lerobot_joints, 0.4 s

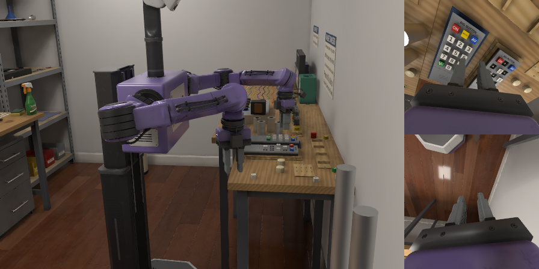R joints 152 81 38 131 66 111 -102, 374 -307 142, 0 0 -100, 92 38 0, 28. L joints 86 63 98 98 -53 -116 -85, 518 326 100, 0 0 -100, 37 -93 0, 28. Torso joints 675. Base. Camera 524 -1441 589, -20 94 -29, 98 20 -3
{"right_j1.pos": 151.8, "right_j2.pos": 80.6, "right_j3.pos": 37.5, "right_j4.pos": 130.9, "right_j5.pos": 66.1, "right_j6.pos": 111.3, "right_j7.pos": -102.3, "right_grip.pos": 30, "left_j1.pos": 85.9, "left_j2.pos": 63.4, "left_j3.pos": 98.0, "left_j4.pos": 98.2, "left_j5.pos": -52.5, "left_j6.pos": -115.8, "left_j7.pos": -84.9, "left_grip.pos": 30, "t1.pos": 675.2, "forward.pos": 0.0, "left.pos": 0.0, "turn_left.pos": 0.0}

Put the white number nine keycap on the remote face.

{"right_j1.pos": 151.8, "right_j2.pos": 80.5, "right_j3.pos": 37.5, "right_j4.pos": 131.0, "right_j5.pos": 66.0, "right_j6.pos": 111.3, "right_j7.pos": -102.3, "right_grip.pos": 30, "left_j1.pos": 91.8, "left_j2.pos": 73.7, "left_j3.pos": 94.2, "left_j4.pos": 88.3, "left_j5.pos": -50.1, "left_j6.pos": -118.1, "left_j7.pos": -69.2, "left_grip.pos": 30, "t1.pos": 675.1, "forward.pos": 0.0, "left.pos": 0.0, "turn_left.pos": 0.0}
